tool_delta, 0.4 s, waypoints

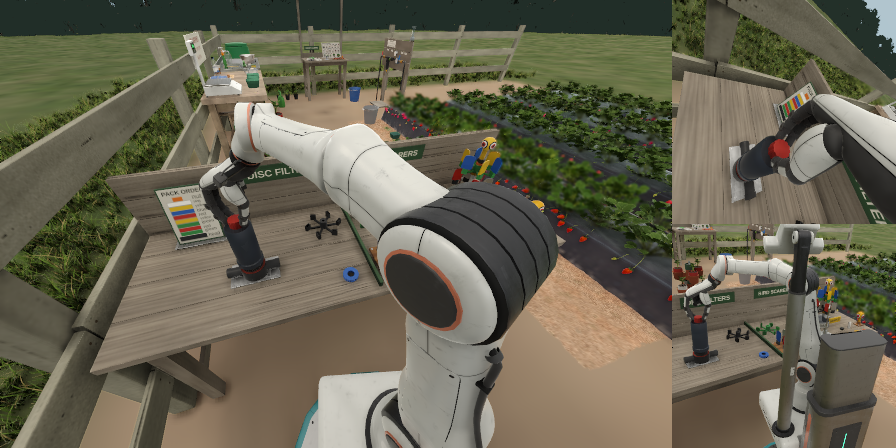R -283 414 473, 0 100 0, -93 0 37, 31, tips 21 41 176, 34 93 178, 9 92 178, -15 61 79, -31 59 72. Base. Camera 670, 0 68 74, 100 0 0

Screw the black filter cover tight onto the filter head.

R499500516500500500485t503537487i497482494m499481493r500500499l501500501 B500500500
